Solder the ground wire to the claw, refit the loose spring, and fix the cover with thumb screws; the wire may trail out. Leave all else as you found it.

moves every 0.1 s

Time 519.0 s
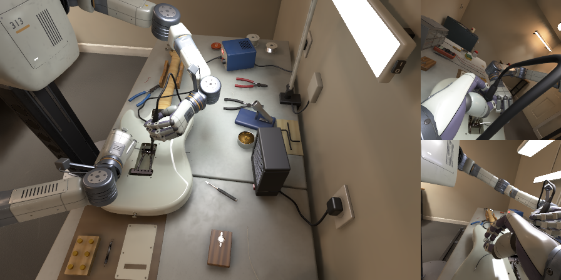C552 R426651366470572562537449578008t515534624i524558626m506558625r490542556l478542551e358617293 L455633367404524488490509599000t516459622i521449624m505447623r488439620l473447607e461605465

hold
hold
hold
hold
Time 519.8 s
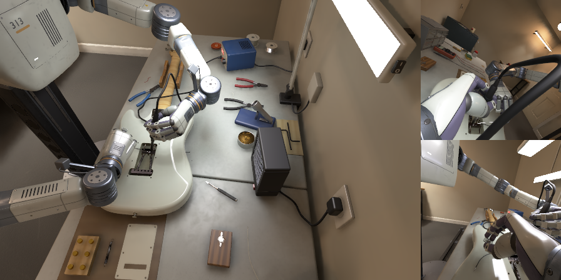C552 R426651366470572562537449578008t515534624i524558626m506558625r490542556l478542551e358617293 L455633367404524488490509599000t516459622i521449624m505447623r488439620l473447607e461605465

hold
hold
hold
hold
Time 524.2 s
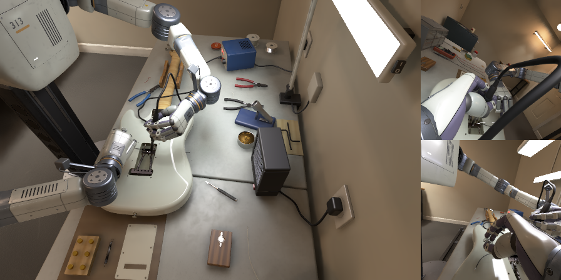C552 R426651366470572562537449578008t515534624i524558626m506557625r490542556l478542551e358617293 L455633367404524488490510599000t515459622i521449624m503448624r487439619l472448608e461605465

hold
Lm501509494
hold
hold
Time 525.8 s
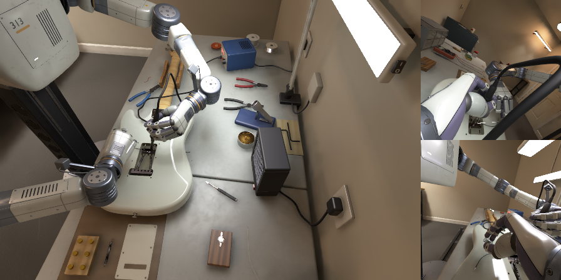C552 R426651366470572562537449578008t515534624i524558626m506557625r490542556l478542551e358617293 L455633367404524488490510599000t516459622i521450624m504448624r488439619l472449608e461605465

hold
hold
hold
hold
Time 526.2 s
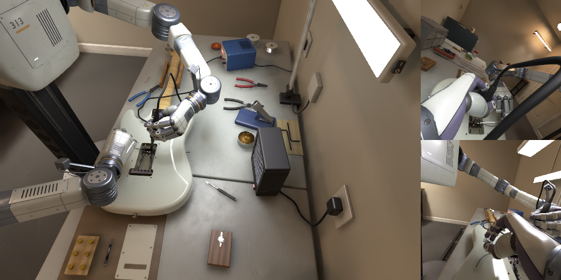C552 R426651366470572562537449578008t515534624i524558626m506557625r490542556l478542551e358617293 L455633367404524488490510599000t516459622i521450624m504448623r488439619l472449608e461605465

hold
hold
hold
R501501500
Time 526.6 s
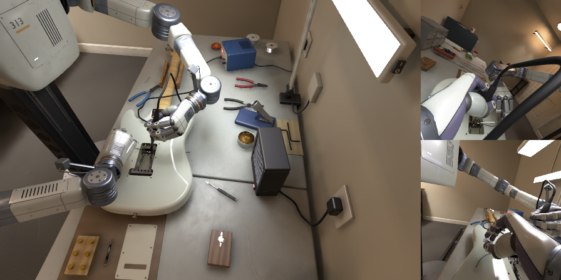C552 R426651366470572562537449578008t515534624i524558626m506557625r490542556l478542551e358617293 L455633367404524488490510599000t516459622i521450624m504448623r488439619l472449608e461605465

R503502501
R504502501
R504502501 Lt504464480m501508495l504502499
R503502501
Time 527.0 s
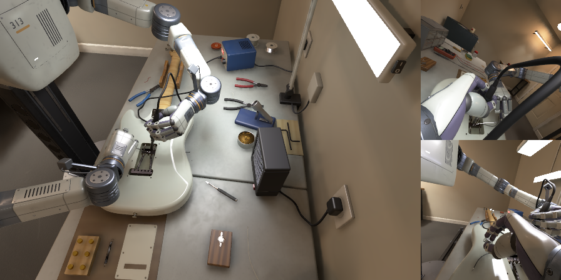C552 R427652367470572562537449578008t515534624i524558626m506557625r490542556l478542551e359617294 L455633367404524488490510599000t516459622i521450624m504448623r488439619l472449608e461605465

R502502501
R502501500 Lm500509494r501506498l504502499
R502501500
hold
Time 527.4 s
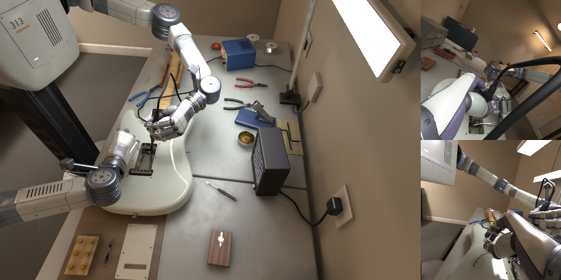C552 R428653367470572562537449578008t515534624i524558626m506557625r490542556l478542551e360618294 L455633367404524488490509599000t516459622i521450624m505448623r488439619l472448608e461605465

hold
hold
hold
Rt502512496i499495498
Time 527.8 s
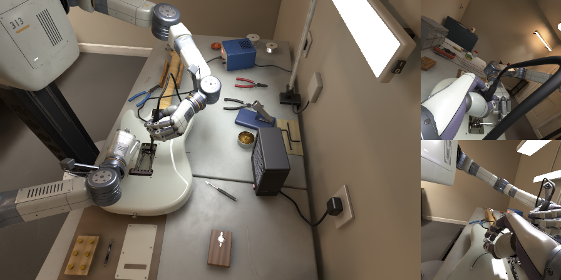C552 R428653367470572562537449578008t515534624i524558626m506557625r490542556l478542551e360618294 L455633367404524488490509599000t516459622i521450624m505448623r488439619l472448608e461605465

hold
hold
hold
hold
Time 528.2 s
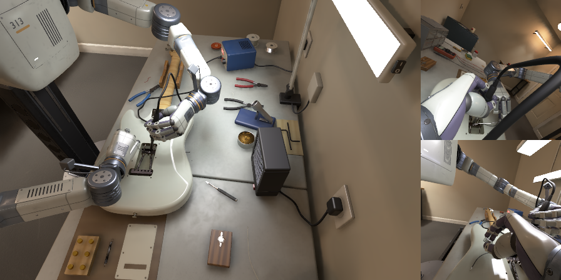C552 R428653367470572562537449578008t516534624i524558625m506558625r490542556l478542551e360618294 L455633367404524488490509599000t516459622i521450624m505448623r488439619l472448608e461605465

hold
hold
L499500500
L499499500
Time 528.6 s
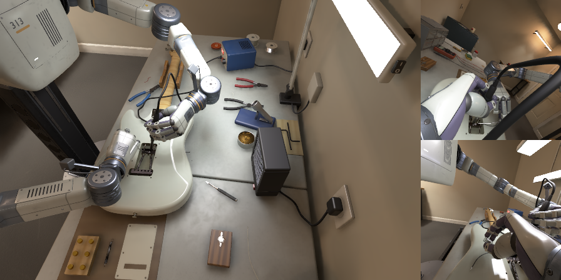C552 R428653367470572562537449578008t516534624i524558625m506558625r490542556l478542551e360618294 L455633367404524488490509599000t516459622i521450624m505448623r488439619l472448608e461605465

L498499500
L498499500
L498499500
L498500501
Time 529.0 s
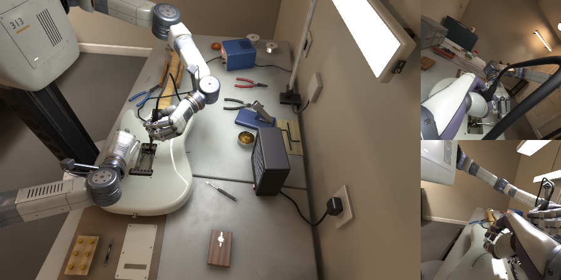C552 R428653367470572562537449578008t516534624i524558625m506558625r490542556l478542551e360618294 L454633367404524488490509599000t515459622i521450624m505448623r488439619l472448608e461605465

hold
L499501500
Li497523487m500509495l505502499
hold
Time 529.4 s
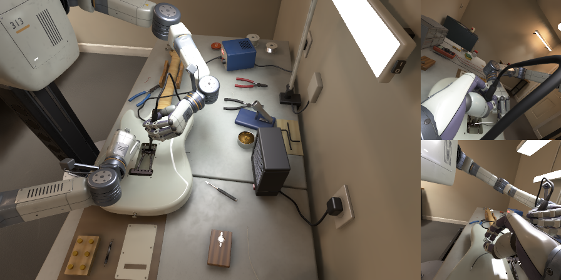C552 R428653367470572562537449578008t516534624i524558625m506558625r490542556l478542551e360618294 L454633367404524488490509599000t516459622i521450624m505448623r488439619l472448608e461605466

hold
hold
Li497522488l505502499
hold
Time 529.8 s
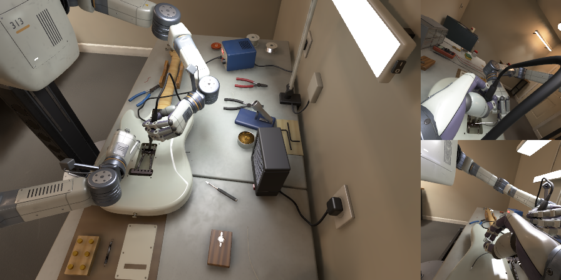C552 R428653367470572562537449578008t516534624i524558625m506558625r490542556l478542551e360618294 L454633367404524488490509599000t516459622i522450624m505448623r488438619l473448608e461605466

hold
hold
L499500501i497523487l504501499
hold
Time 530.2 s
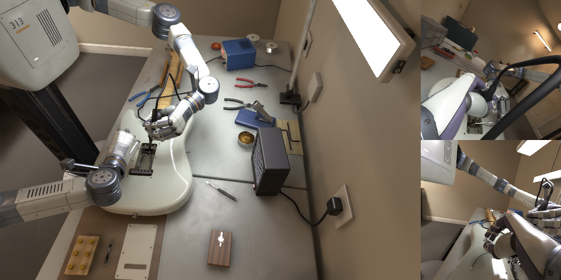C552 R428653367470572562537449578008t516534624i524558625m506558625r490542556l478542551e360618294 L454633367404524488490509599000t516459622i521450624m505448623r488438619l473447608e461605466

L499500501
L499500501
Rt500512496 Li497522488l504501499
hold
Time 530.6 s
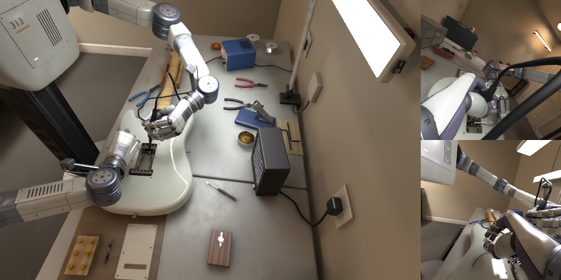C552 R428653367470572562537449578008t516534624i524558625m506558625r490542556l478542551e360618294 L453633368404524488490509599000t515459622i521450624m505448623r488438619l473447608e461605466

L499501500
hold
L500501500
hold
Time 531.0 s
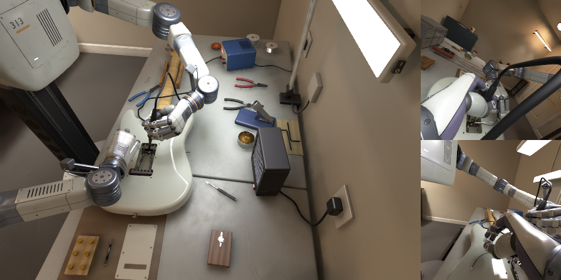C552 R428653367470572562537449578008t515534624i523558625m506558625r490542556l478542551e360618294 L453633368404524488490509599000t515459622i521450624m505448623r488438619l473447607e461605466

hold
hold
hold
hold
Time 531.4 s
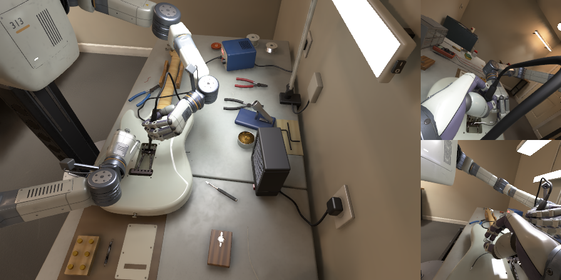C552 R428653367470572562537449578008t515534624i523558625m506558625r490542556l478542551e360618294 L453633368404524488490509599000t515459622i521450624m505448623r488438619l473447607e461605466

hold
hold
hold
hold
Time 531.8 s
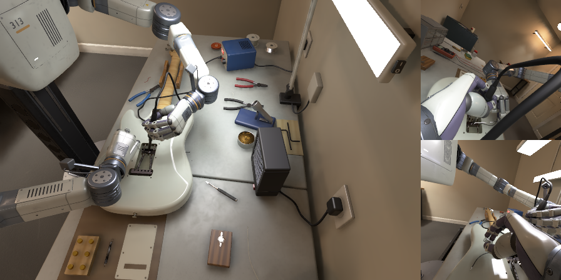C552 R428653367470572562537449578008t515534624i523558625m506558625r490542556l478542551e360618294 L453633368404524488490509599000t515459622i521450624m505448623r488438619l473447607e461606466

Lt505464480l503501499
hold
hold
hold
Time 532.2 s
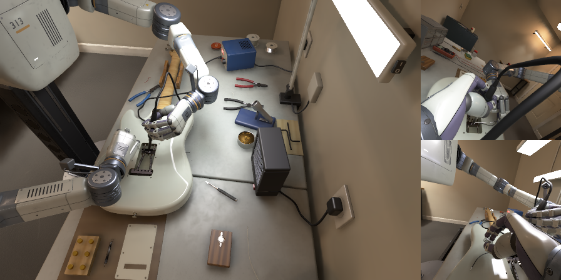C552 R428653367470572562537449578008t515534624i523558625m506558625r490542556l478542551e360618294 L453633368404524488490509599000t516459622i521450624m505448623r488438619l473447607e461606466

hold
hold
Ll502500500
hold
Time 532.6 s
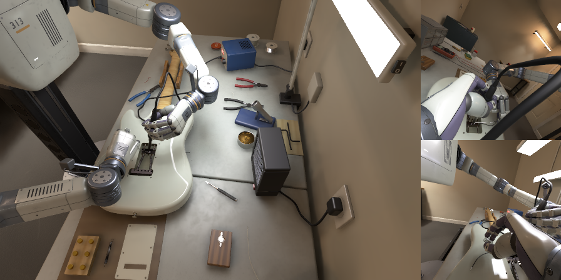C552 R428653367470572562537449578008t515534624i523558625m506558625r490542556l478542551e360618294 L453633368404524488490509599000t516459622i521450624m505448623r488438619l473447607e461606466

hold
hold
hold
Ll501501500
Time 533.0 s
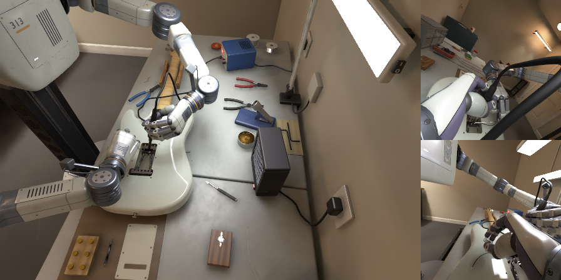C552 R428653367470572562537449578008t515534624i523558625m506558625r490542556l478542551e360618294 L453633368404524488490509599000t516459622i521450624m505448623r488438619l473447607e461606466

hold
hold
Lm500509494l501502499
hold
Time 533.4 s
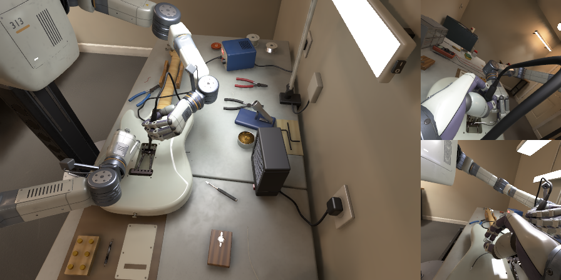C552 R428653367470572562537449578008t515534624i523558625m506558625r490542556l478542551e360618294 L453633368404524488490509599000t516459622i521450624m505448623r488438619l473447607e461606466

hold
hold
hold
hold
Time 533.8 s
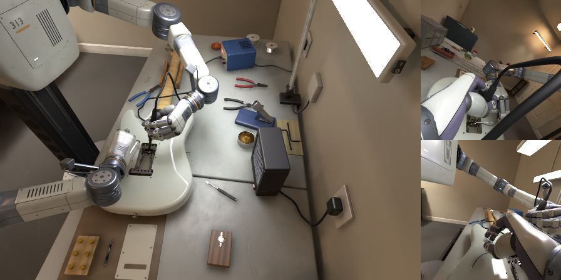C552 R428653367470572562537449578008t515534624i523558625m506558625r490542556l478542551e360618294 L453633368404524488490509599000t515459622i521450624m505448623r488438619l472448607e461606466

hold
hold
hold
hold
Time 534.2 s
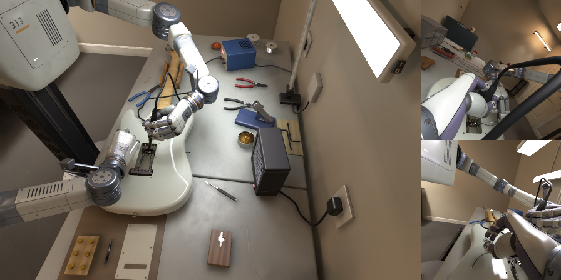C552 R428653367470572562537449578008t515534624i523558625m506558625r490542556l478542551e360618294 L453633368404524488490509599000t515459622i521450624m505448623r488438619l472448607e461606466

hold
hold
R499499499
R497497499
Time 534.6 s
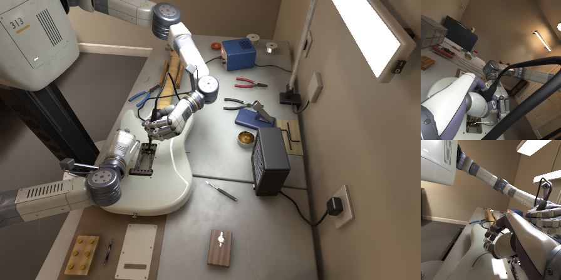C552 R428653367470572562537449578008t515534624i523558625m506558625r490542556l478542551e360618294 L453633368404524488490509599000t515459622i521450624m505448623r488438619l472448607e461606466

R496496499
R495496500
R495496500 L500500500
R496496500 L500498500
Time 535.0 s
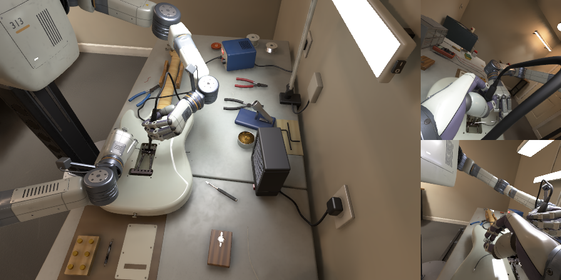C552 R426651367470572562537449578008t515534624i523558625m506558625r490542556l478542551e359617294 L453633368404524488490509599000t515459622i521450624m505448623r488438619l472448607e461606466

L501494500
R499499500 L503490500
L503487500
L503487500
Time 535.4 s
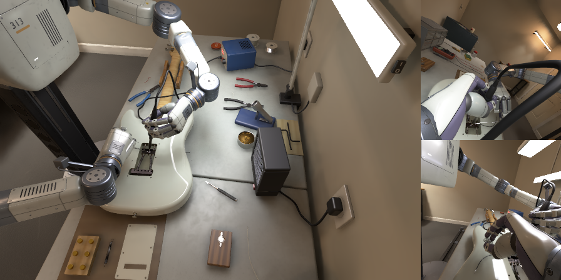C552 R425651367470572562538449578008t515534624i523558625m506558625r490542556l478542551e358616293 L454630368404524488490509599000t515459622i521450624m505448623r488438619l472448607e462604467

L502490500
hold
hold
hold
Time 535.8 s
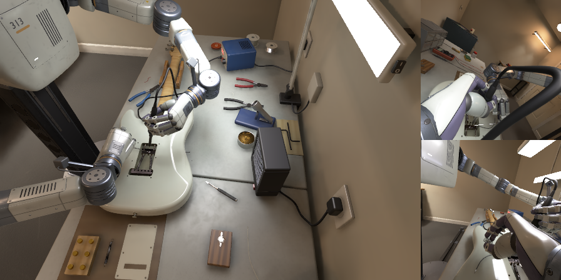C552 R425651367470572562537449578008t515534624i523558625m506558625r490542556l478542551e358616293 L454628368404524488490509599000t515459622i521450624m505448623r488438619l472448607e462603467

hold
hold
hold
hold
